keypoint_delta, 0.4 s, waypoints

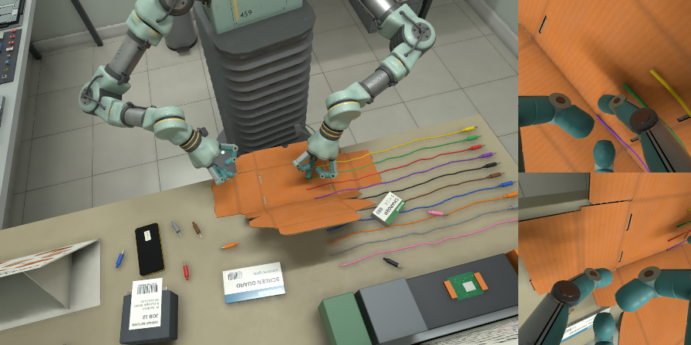R -144 864 484, 54 82 -18, 78 -57 -25, 10, tips 0 0 147, 16 10 108, -17 9 109. L 90 892 491, -33 89 -32, 6 36 93, 10, tips 0 1 148, 17 -9 108, -16 -10 108. Base. Camera 944, -6 87 49, 100 7 0

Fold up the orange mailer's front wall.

R583517598444519496444530481t500500500i501500501m500500500 L523516448480497556469507564t500499499i499500500m500500501 B500500500
